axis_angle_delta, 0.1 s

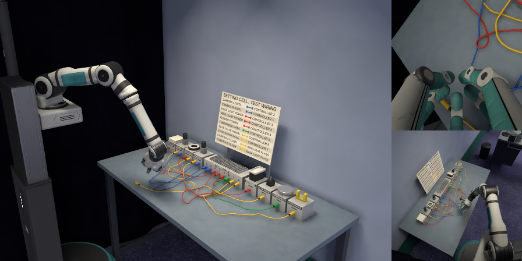R 421 -319 918, 25 70 -67, -22 -64 -74, 21, tips 0 -18 147, 17 -6 147, 11 15 147, -11 15 147, -17 -6 147. Base. Camera -466 -1829 1748, 58 74 -34, 79 -62 0

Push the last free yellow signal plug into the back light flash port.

position: -4.1 -2.6 -1.1; rotation: -0.27 0.08 0.96 13.6; gripper: 2.1; thumb: 0.0 0.0 0.0; index: 0.0 0.0 0.0; middle: 0.0 -0.1 0.0; ring: -0.1 0.0 0.0; little: 0.0 0.0 0.0
base: 0.0 0.0 0.0
